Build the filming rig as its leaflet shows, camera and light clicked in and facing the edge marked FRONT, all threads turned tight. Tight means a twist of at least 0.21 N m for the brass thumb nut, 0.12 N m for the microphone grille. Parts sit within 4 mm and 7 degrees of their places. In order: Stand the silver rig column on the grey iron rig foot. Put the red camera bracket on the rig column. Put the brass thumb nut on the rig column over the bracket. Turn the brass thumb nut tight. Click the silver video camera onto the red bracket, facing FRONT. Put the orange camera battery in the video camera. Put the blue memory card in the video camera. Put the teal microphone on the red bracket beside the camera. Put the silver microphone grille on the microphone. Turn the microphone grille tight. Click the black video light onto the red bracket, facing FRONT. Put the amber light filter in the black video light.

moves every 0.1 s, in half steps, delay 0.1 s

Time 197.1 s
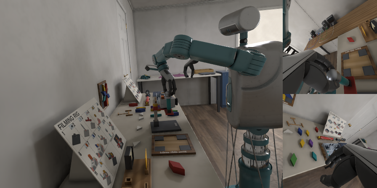C511 R589544605500600500445500584031t515524624i524569626m507570625e652503638 L534555508498600501452498587026t515475625i524433625m506435625e547494467

Lt499486496i499508498m500505498
Lt500491498i499505499m500503499
Lt500498500i500501500m500501500
L499498499t501500500i500499500m500499500
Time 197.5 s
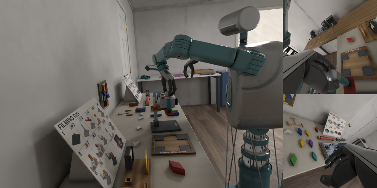C511 R589544605500600500445500584031t515524624i524569626m507570625e652503638 L534555508497600501452498588028t514476625i524433625m506434625e547494467

Lt501501500i500498500
L500500500500484500500t501501500i500498500m500498500
L500500500501444501500t500502500i500498500m500498500e496506493
L500500500503410500500t500505500i500494500m500493500
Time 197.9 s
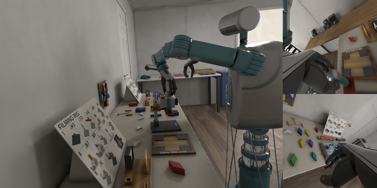C511 R589544605500600500445500584031t515524624i524569626m507570625e652503638 L534554508497600501443498582032t515478625i524431626m506432625e547494466

L499500499504398498500t500504500e493506461
L499500499504396498500
L500500500503394500500m501498500e496498435
L500500500504396498500t500500499e498506418
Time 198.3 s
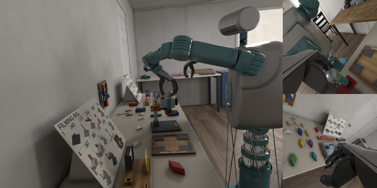C511 R588544605500600500445500584031t515524624i524569626m507570625e652503638 L534554508496600501402496521041t515482625i524425626m506426625e545496458

L500500500504396498500e499520405
L501502499504396498500
L499500499503396500500
L501498499503394500500
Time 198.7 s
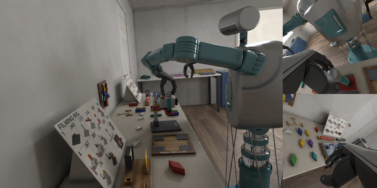C511 R588544605500600500445500584031t515524624i524569626m507570625e652503638 L534555508497600500415497447042t515482624i524425626m507425625e546498439

L500500500503394500500e536478416
L500500500506398500500
L500498500506406500500e540458450
L501498501504412498500
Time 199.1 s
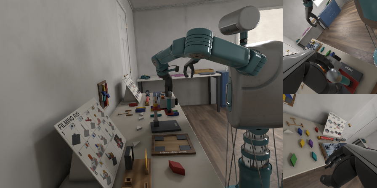C511 R588544605500600500445500584031t515524624i524569626m507570625e652503638 L534555508496600500476499403042t515482624i524425626m507425625e553494422

L501498501504424498500e537430496
L501500501503436500500
L500500500503444500500e529434525
L500500500501444499500e520454522
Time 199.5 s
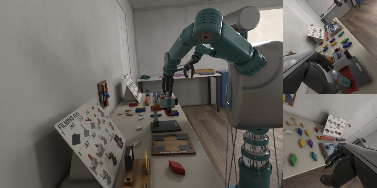C511 R589544605500600500445500584031t515524624i524569626m507570625e652503638 L534555508496600500528501404042t515482624i524425626m507425625e560480421

L500500500501442499500e505484513
L499500501501440499500e489512506
L497500503503438500500e477528503
L499500501503426500500e468536516
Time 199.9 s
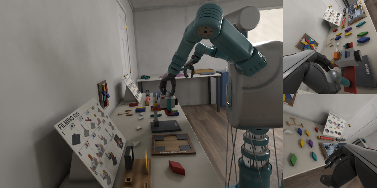C511 R589544605500600500445500584031t515524624i524569626m507570625e652503638 L534555508497600500565501424042t515482624i524425626m507425625e562476423

L499498501504410501500e460536539
L499498501504398501500
L499500499503394500500
L500500500503394500500
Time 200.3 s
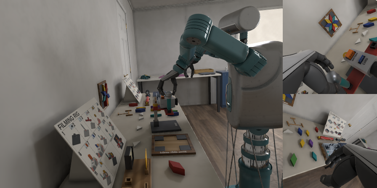C511 R588544605500600500445500584031t515524624i524569626m507570625e652503638 L534554508497600501598503481042t515482624i524425626m507425625e555481432

L500500500503394500500e493486603
L500500500503394500500
L500500500503394500500e504496589
L500502500503396500500e506500578
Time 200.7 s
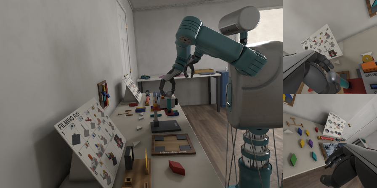C511 R588544605500600500445500584031t515524624i524569626m507570625e652503638 L534554508497600501583502556042t515482624i524425626m507425625e553479453

L500500500503396500500
L500500500501422499500
L500500500500464500500
hold
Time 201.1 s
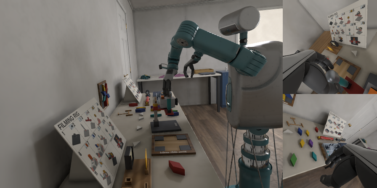C511 R588544605500600500445500584031t515524624i524569626m507570625e652503638 L534554508497600500533501594042t515482624i524425626m507425625e553481466

hold
Li500501500
L499500499t500496501i500506500m500505500
L500498497
Lt500496500i500506500m500505500
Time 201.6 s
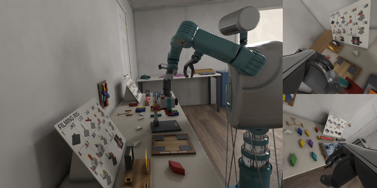C511 R588544605500600500445500584031t515524624i524569626m507570625e652503638 L534554508496600500532501595040t515481624i524427626m507426625e553481467

Lt500495500i500506500m500505500
Lt500495500i500506500m500505500
Lt500501500i500506500m499500500
L500502500t500496499i499502499m500502499
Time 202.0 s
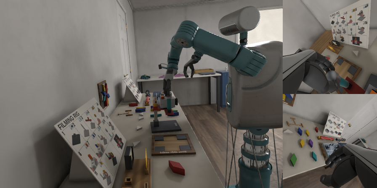C511 R588544605500600500445500584031t515524624i524569626m507570625e652503638 L534554508496600500532501595029t515477625i524434626m507432626e553481466

L500502500500508500500t501487497i499505498m500505498
L500502500499544499500t501482496i499506498m500507498e504488482
L499500499499582499500t501484496
L499500499497600500500i499507498m500508498
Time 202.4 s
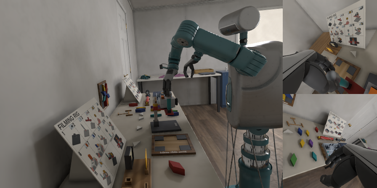C511 R588544605500600500445500584031t515524624i524569626m507570625e652503638 L534554508497600500545501589027t515475624i524435625m506432625e553480465

L500500500497604500500t501483496i498509498m500509497e503488431
L500502500497604500500t501481495i498510497m499510496
L500502500497604500500t501479494m499511496e503504407
L500502500497604500500i498510497
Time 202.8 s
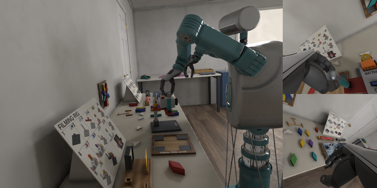C511 R589544605500600500445500584031t515524624i524569626m507570625e652503638 L534554508497600500594503534026t516475624i524435626m506433625e553477450

L499502499497606500500e512524392
L499502499497606500500
L500502497497602500500e510558399
L499502499497594500500
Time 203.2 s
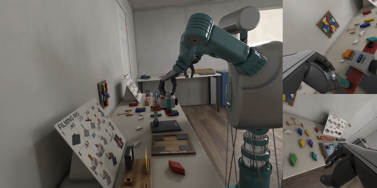C511 R589544605500600500445500584031t515524624i524569626m507570625e652503638 L534554508497600500591503458026t516475624i524436625m506433625e556482428

L497502497497586500500
L497502500499580499500
L496502502499578499500e494546478
L496500502499578499500e483564489
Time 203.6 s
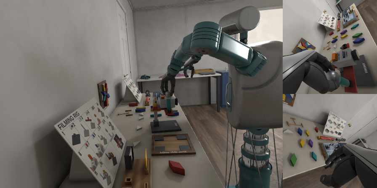C511 R589544605500600500445500584031t515524624i524569626m507570625e652503638 L535554508497600500546501411026t516475624i524436625m506433625e557491416

L496502499497582500500e473576505
L499502499497590500500
L499502499497598500500
L500502500497602500500
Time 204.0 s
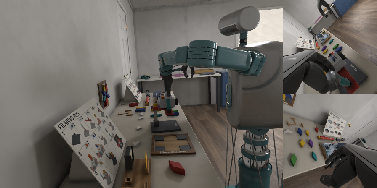C511 R589544605500600500445500584031t515524624i524569626m507570625e652503638 L534554508497600500495500400026t516475624i524436625m506433625e553504416

L500502500494606500500
L500502503494606500500
L500502503494606500500e474502597
L500502500496606502500e481490598
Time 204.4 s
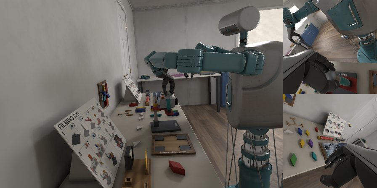C511 R589544605500600500445500584031t515524624i524569626m507570625e652503638 L534554508497600501422498437026t516475624i524436625m506433625e545509432

L500502500496606502500
L500502500494606503500t499479494e494488594
L499502501494606503500e503466586
L499502501494606503500e512444580
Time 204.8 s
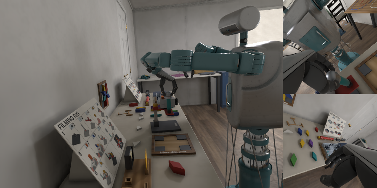C511 R588544605500600500445500584031t515524624i524569626m507570625e652503638 L534555508497600502401497510026t516475624i524436625m506433625e543508451

L499500501494606503500e519440565
L497500500494606503500e518452548
L499500499494584503500
L500500500497542503500
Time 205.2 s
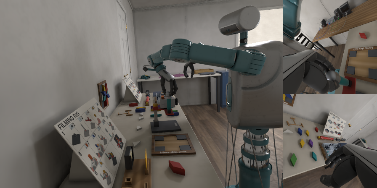C511 R589544605500600500445500584031t515524624i524569626m507570625e652503638 L534555508498600501436498577026t515475624i524436625m506433625e546497465

hold
hold
hold
Lt500489498i500505499m500505499
L499498501t501500500i500501500m500501500
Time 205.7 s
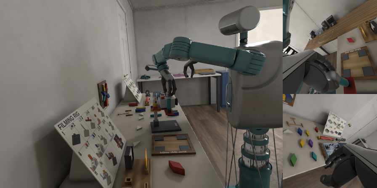C511 R589544605500600500445500584031t515524624i524569626m507570625e652503638 L534555508497600500451498587026t515475624i524436625m506433625e546496466

L499500501t500501500i500499500m500499500
L500502500501494501500t500501500i499498500m500498500
L500502500501458501500t499501500i500497500m500498500e496502490
L500502500503418500500t500502500i500497500m500497500
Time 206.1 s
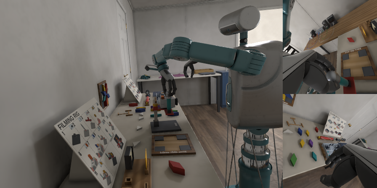C511 R589544605500600500445500584031t515524624i524569626m507570625e652503638 L534555508497600501447498585030t515478625i524434626m506431625e546496466

Re499500499 L499500499504398498500t500505500i500492500m500494500e492508465
L499500499504396498500t500503500m500495500
L500500500503396500500e496502435
L500500500504396498500m501499500
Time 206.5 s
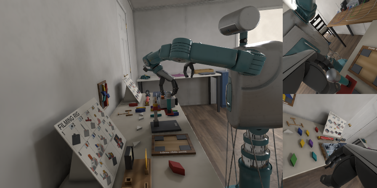C511 R588544605500600500445500584031t515524624i524569626m507570625e652503638 L534555508496600501404496527040t515481625i524426626m506425625e545498459

L499500499504396498500
L500500497504396498500
L501500499503396500500
L500498500503396500500e527488407
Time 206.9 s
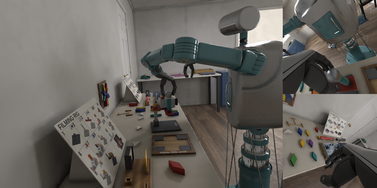C511 R588544605500600500445500584031t515524624i524569626m507570625e652503638 L534555508497600500412497452041t515481625i524425626m507425625e545499441

L500500500504396498500
L500500500506396500500e541470423
L501500499504402501500
L501498501503408500500
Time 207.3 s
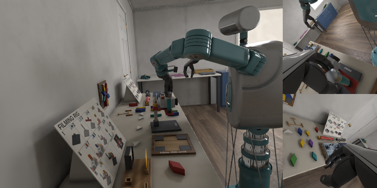C511 R588544605500600500445500584031t515524624i524569626m507570625e652503638 L534555508496600500471499404041t515481625i524425626m507425625e552495423

L500498503504420498500e537434491
L500498503504432498500
L500498500503440500500e530434520
L501500499503442500500e520456519
